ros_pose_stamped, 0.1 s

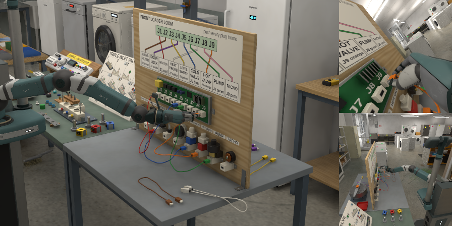R 686 631 258, 17 98 -12, 98 -17 6, 4, tips 16 34 124, 15 61 125, 7 45 62. Base. Camera 2252 -741 995, -74 58 -33, 62 78 -1
pose: {position: {x: 0.6855, y: 0.6314, z: 0.2578}, orientation: {x: -0.558, y: -0.498, z: -0.521, w: 0.412}}
gripper: {position: 0.0042}
thumb: {thumb_x: 0.0156, thumb_y: 0.0340, thumb_z: 0.1243}
index: {index_x: 0.0154, index_y: 0.0614, index_z: 0.1253}
middle: {middle_x: 0.0069, middle_y: 0.0451, middle_z: 0.0623}
base: {forward: 0.0000, left: 0.0000, turn_left: 0.000}

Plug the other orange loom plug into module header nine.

pose: {position: {x: 0.6854, y: 0.6332, z: 0.2570}, orientation: {x: -0.545, y: -0.484, z: -0.536, w: 0.426}}
gripper: {position: 0.0000}
thumb: {thumb_x: 0.0172, thumb_y: 0.0490, thumb_z: 0.1198}
index: {index_x: 0.0177, index_y: 0.0462, index_z: 0.1202}
middle: {middle_x: 0.0068, middle_y: 0.0451, middle_z: 0.0624}
